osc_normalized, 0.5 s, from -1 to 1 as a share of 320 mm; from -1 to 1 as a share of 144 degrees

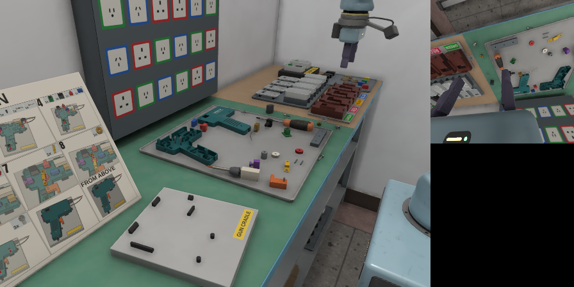R 355 -188 236, 0 0 -100, 0 100 0, 72. Base. Camera 200 674 414, 48 -75 -46, -84 -55 1

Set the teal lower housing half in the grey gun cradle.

[0.065, 0.067, -0.034, 0.000, 0.000, -0.002, -0.65, 0.000, 0.000, 0.000]
